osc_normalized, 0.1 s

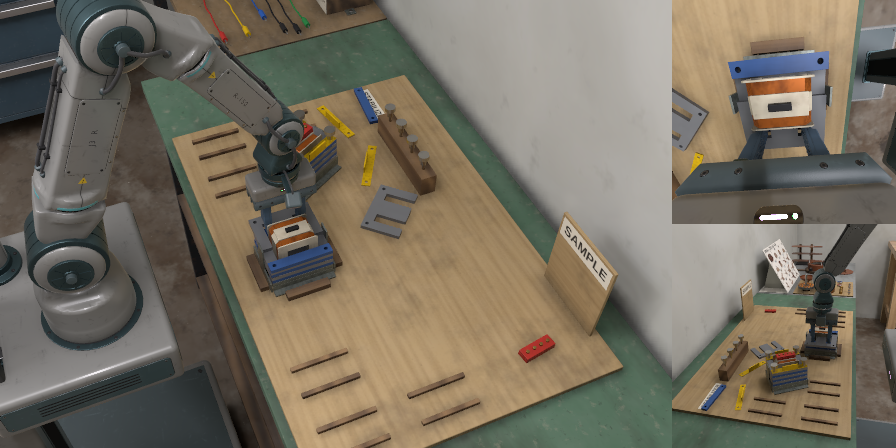R 413 40 83, 0 0 -100, -100 0 0, 46. Base. Camera 143 -849 1138, 25 61 -76, 92 -39 -1

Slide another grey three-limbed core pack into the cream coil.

[-0.005, 0.002, 0.037, 0.000, 0.000, 0.000, 0.04, 0.000, 0.000, 0.000]
